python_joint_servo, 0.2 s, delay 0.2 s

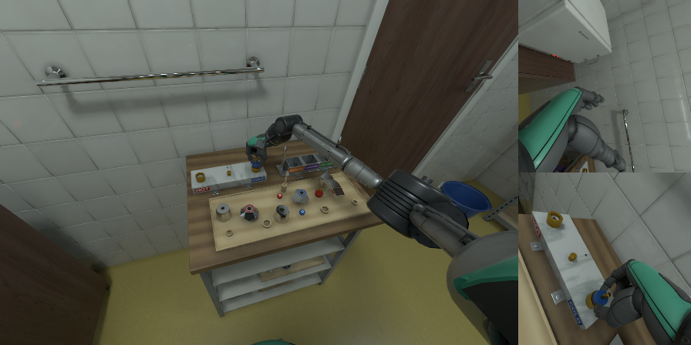R joints 60 29 -50 61 62 -55 -15, 663 -178 67, 1 0 -100, 84 55 1, 11, tips 15 29 124, 17 65 125, 7 45 70, -10 42 62, -22 41 56. L joints -15 16 95 141 97 -79 94, 246 471 440, 85 -50 17, -53 -75 41, 96, tips 15 12 123, 21 -106 124, 4 -106 125, -13 -107 122, -28 -104 102. Torso joints 271. Base. Head -16 38. Camera 125 -24 549, 69 -22 -69, -27 -96 3
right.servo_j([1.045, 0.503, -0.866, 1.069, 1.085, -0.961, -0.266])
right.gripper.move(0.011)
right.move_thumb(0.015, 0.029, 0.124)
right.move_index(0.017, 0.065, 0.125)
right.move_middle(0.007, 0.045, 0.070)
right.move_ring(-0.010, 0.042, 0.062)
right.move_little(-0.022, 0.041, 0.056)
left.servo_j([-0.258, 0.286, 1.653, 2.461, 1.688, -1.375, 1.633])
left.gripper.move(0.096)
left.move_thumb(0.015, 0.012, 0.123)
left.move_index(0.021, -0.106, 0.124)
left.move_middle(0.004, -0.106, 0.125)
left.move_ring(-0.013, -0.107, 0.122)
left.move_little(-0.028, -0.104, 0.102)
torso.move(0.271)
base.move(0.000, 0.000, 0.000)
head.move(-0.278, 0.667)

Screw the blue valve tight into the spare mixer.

right.servo_j([1.045, 0.503, -0.866, 1.071, 1.084, -0.962, -0.264])
right.gripper.move(0.018)
right.move_thumb(0.019, 0.025, 0.124)
right.move_index(0.015, 0.069, 0.125)
right.move_middle(0.007, 0.045, 0.069)
right.move_little(-0.021, 0.041, 0.056)
head.move(-0.276, 0.666)
